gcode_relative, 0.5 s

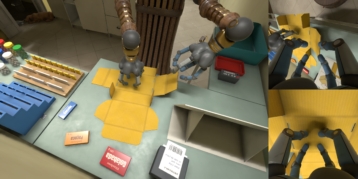R 567 -21 821, 0 0 -100, 66 75 0, 51, tips 0 -36 179, 36 0 179, 0 34 179, -36 0 179. L 525 226 945, 7 -52 -85, -73 55 -40, 54, tips 0 36 179, 37 0 179, 0 -37 179, -37 0 179. Base. Camera 1060 137 1463, -55 -16 -82, -28 96 1

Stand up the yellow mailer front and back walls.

T1 G91 G1 X-0.1 Y0.1 Z0.1
T1 M100 (index) -1.0 -0.1 -0.1
T1 M100 (middle) 0.3 1.1 -0.2
T1 M100 (ring) 1.0 0.1 0.0
T2 G91 G1 X-67.1 Y-52.6 Z-5.9 A13.5 B-8.9 C2.2 S40.6
T2 M100 (thumb) 0.0 -7.4 -0.7
T2 M100 (index) -11.5 0.0 -1.9
T2 M100 (middle) 0.0 11.5 -2.0
T2 M100 (ring) 11.4 0.0 -1.9
